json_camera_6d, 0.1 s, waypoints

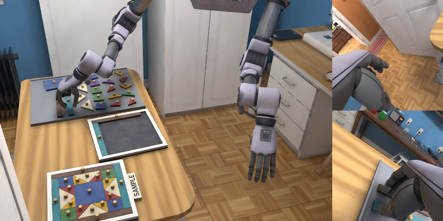R -415 -25 1504, -4 82 57, -99 5 -14, 24, tips 15 27 125, 22 66 125, 5 66 126, -11 40 66, -27 37 59. L 288 180 1151, -2 83 56, 21 -55 81, 96, tips 15 12 123, 26 -105 124, 5 -106 125, -16 -106 122, -40 -102 103. Base. Camera 894, 1 -83 -56
{"right": {"position": [-0.415, -0.025, 1.504], "rotation": [0.147, 0.566, -0.811, -0.988, 0.053, -0.142], "gripper": 0.024, "thumb": [0.015, 0.027, 0.125], "index": [0.022, 0.066, 0.125], "middle": [0.005, 0.066, 0.126], "ring": [-0.011, 0.040, 0.066], "little": [-0.027, 0.037, 0.059]}, "left": {"position": [0.288, 0.180, 1.151], "rotation": [-0.977, -0.133, 0.169, 0.215, -0.546, 0.810], "gripper": 0.096, "thumb": [0.015, 0.012, 0.123], "index": [0.026, -0.105, 0.124], "middle": [0.005, -0.106, 0.125], "ring": [-0.016, -0.106, 0.122], "little": [-0.040, -0.102, 0.103]}, "base": [0.000, 0.000, 0.000]}

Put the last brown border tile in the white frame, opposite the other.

{"right": {"position": [-0.449, -0.042, 1.542], "rotation": [0.177, 0.584, -0.792, -0.982, 0.046, -0.186], "gripper": 0.024, "thumb": [0.015, 0.027, 0.125], "index": [0.022, 0.066, 0.125], "middle": [0.005, 0.067, 0.126], "ring": [-0.011, 0.041, 0.065], "little": [-0.027, 0.037, 0.059]}, "left": {"position": [0.287, 0.180, 1.151], "rotation": [-0.977, -0.132, 0.170, 0.215, -0.545, 0.810], "gripper": 0.096, "thumb": [0.015, 0.012, 0.123], "index": [0.026, -0.105, 0.124], "middle": [0.005, -0.106, 0.125], "ring": [-0.016, -0.106, 0.122], "little": [-0.040, -0.102, 0.103]}, "base": [0.000, 0.000, 0.001]}
